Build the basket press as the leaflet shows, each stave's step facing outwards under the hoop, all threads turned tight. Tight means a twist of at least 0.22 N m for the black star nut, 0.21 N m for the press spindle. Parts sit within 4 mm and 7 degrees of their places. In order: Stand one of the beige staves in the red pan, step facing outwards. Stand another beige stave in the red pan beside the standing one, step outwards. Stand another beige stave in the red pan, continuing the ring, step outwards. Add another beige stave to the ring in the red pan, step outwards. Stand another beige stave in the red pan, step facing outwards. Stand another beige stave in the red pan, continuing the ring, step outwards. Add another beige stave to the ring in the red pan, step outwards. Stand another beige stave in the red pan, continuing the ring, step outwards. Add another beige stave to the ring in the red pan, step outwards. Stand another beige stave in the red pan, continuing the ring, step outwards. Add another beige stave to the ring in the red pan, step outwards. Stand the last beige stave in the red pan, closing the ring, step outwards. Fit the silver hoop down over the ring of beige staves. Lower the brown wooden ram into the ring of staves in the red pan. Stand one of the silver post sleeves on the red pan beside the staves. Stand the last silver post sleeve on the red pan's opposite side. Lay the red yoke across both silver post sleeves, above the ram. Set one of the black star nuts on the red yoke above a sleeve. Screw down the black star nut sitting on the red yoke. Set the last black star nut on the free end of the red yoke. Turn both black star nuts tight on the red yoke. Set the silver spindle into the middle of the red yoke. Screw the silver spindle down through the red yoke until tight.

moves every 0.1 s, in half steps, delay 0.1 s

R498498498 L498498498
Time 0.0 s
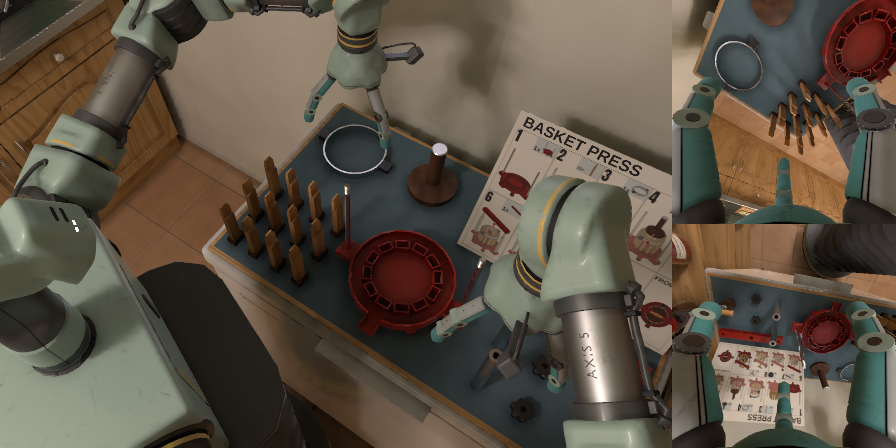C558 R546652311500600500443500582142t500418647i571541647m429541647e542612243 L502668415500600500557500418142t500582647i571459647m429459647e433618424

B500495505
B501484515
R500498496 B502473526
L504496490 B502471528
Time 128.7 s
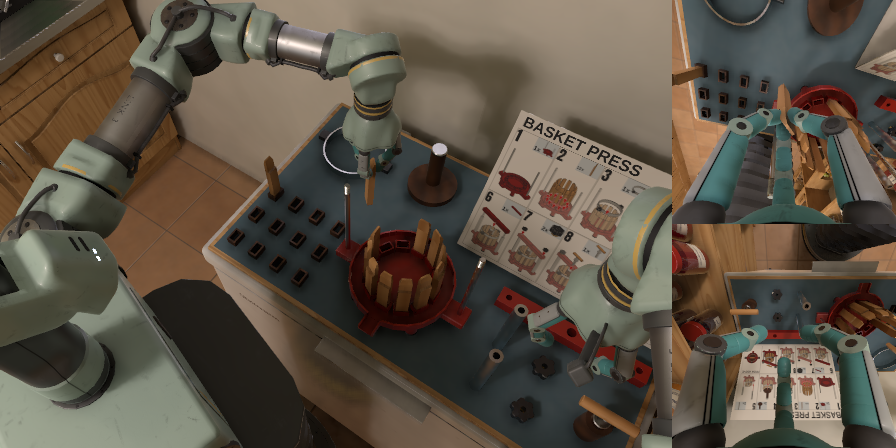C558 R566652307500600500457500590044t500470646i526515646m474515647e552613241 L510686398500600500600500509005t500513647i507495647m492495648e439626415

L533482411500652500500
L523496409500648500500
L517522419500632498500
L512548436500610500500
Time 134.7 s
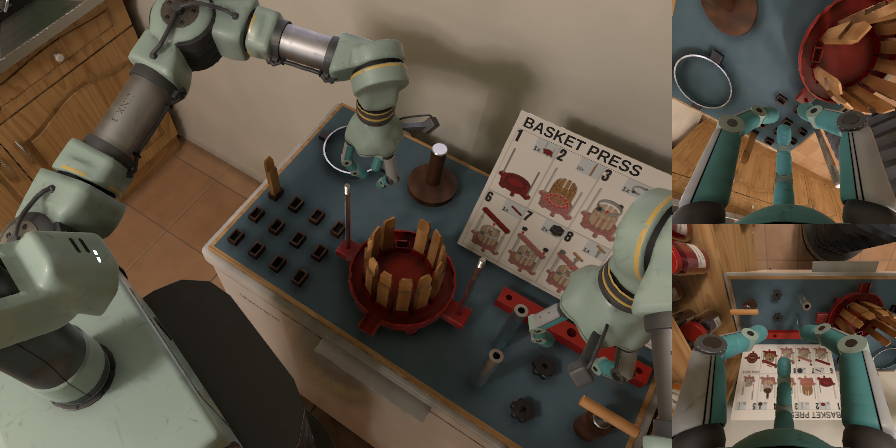C558 R566652307500600500457500590044t500470646i526515646m474515647e552613241 L507687400500600500556500417022t500526646i513492646m487492647e440622413

L349534584502466500500e352538556
L341540572502466500500e348540546
L338544562500466500500
L338548558500466500500
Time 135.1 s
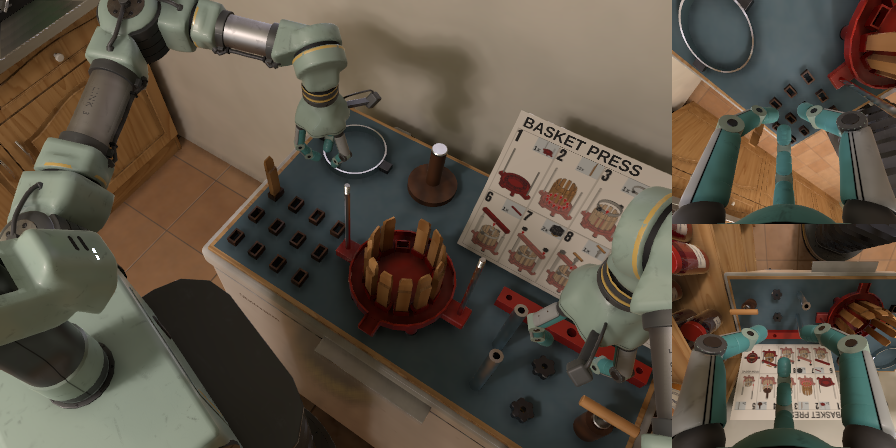C558 R565652308500600500457500590044t500470646i526515646m474515647e552613241 L485693413501600500570500429022t500526646i513492646m487492647e418627422

L350546550500470500500
L368544543500476502500
L399536532500484502500
L431528521
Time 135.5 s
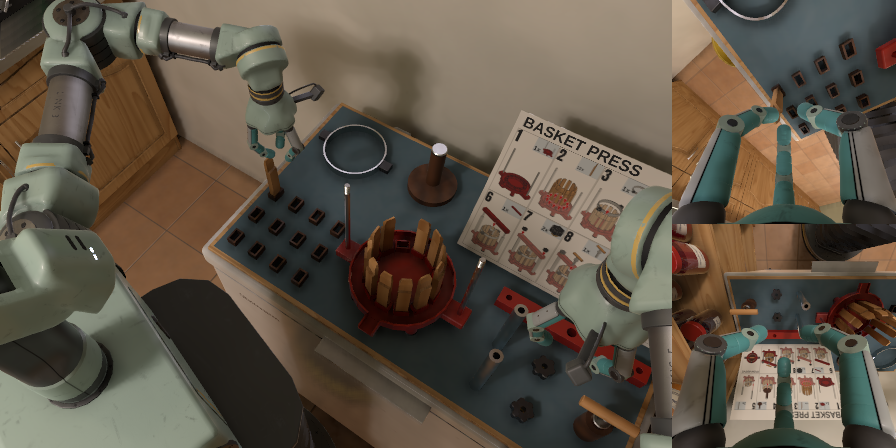C558 R565652308500600500457500590044t500470646i526515646m474515647e552613241 L462700422501600500581500441022t500526646i513492646m487492647e394633425

L460518511500496500500
hold
hold
hold
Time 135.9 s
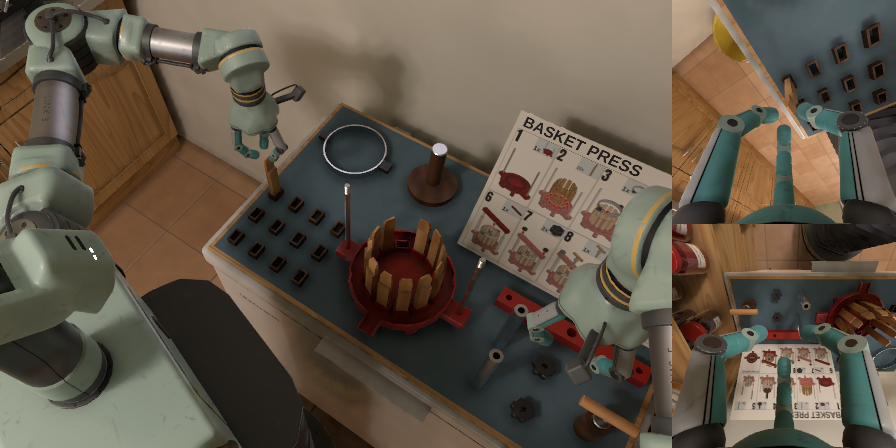C558 R565652308500600500457500590044t500470646i526515646m474515647e552613241 L456703424500600500582500443022t500526646i513492646m487492647e385636424

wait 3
L500496496
hold
hold
L500496496
hold
